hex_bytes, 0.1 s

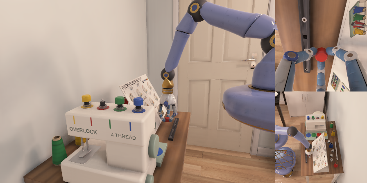R 154 371 891, 0 100 0, -71 0 71, 23, tips 0 -18 146, 17 10 146, -17 10 146. Base. Camera 414, -1 23 97, 100 4 0

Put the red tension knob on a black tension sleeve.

8B177575D8047FC707F0A800800800800800800800800800800800800
